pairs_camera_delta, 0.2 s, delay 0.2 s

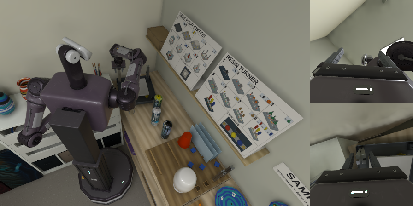R -315 -283 1515, -15 41 90, 97 -13 22, 46. L -541 -175 1036, 9 -62 -78, -42 68 -60, 110. Base. Camera 1174, 9 -62 -78

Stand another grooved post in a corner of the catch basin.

R: position x=+1 y=+1 z=-5 rotation rx=-0.1 ry=+0.1 rz=+0.0 | L: position x=+0 y=+0 z=+1 | base forward=+0 left=+0 turn_left=+0.0
